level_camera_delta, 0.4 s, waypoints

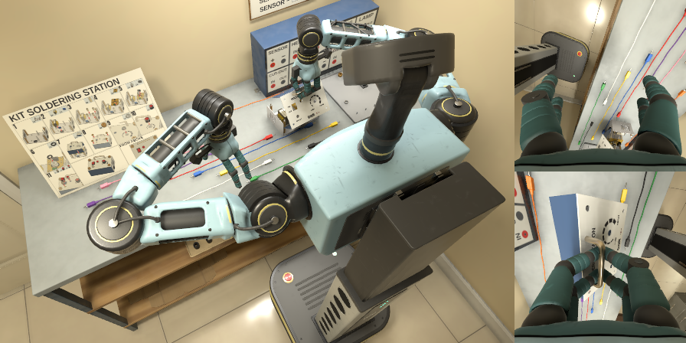R 112 784 809, 1 100 0, 56 0 -83, 0, tips 19 -2 130, 19 5 131, -19 4 130, -19 -4 130. L -124 747 506, -1 100 0, -72 0 69, 112, tips 19 66 131, 19 -66 131, -19 -66 131, -19 66 131. Base. Camera 963, -4 84 54, 100 5 0

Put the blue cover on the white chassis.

R456523573500500500500t500515492i500476485m500479487r500520488 L500500500500500500500 B500500500
